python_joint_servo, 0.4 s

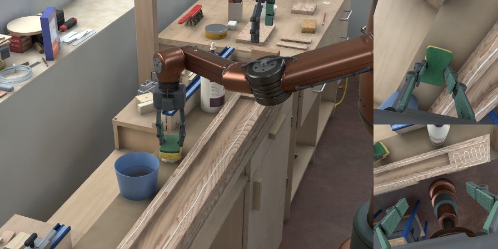R joints 99 41 -80 86 -76 89 -115, 510 -13 1258, 0 0 -100, 0 -100 0, 138. L joints 63 36 -61 60 73 -83 -40, 709 265 984, 0 -1 -100, -96 -28 0, 48. Torso joints 585. Camera 1 1770 2021, 34 -79 -51, -92 -39 -2
right.servo_j([1.723, 0.716, -1.391, 1.505, -1.319, 1.545, -2.009])
right.gripper.move(0.138)
left.servo_j([1.099, 0.621, -1.064, 1.050, 1.266, -1.447, -0.699])
left.gripper.move(0.048)
torso.move(0.585)

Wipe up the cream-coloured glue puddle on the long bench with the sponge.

right.servo_j([1.722, 0.714, -1.391, 1.503, -1.319, 1.545, -2.010])
left.servo_j([1.095, 0.600, -1.115, 0.994, 1.287, -1.387, -1.009])
left.gripper.move(0.047)
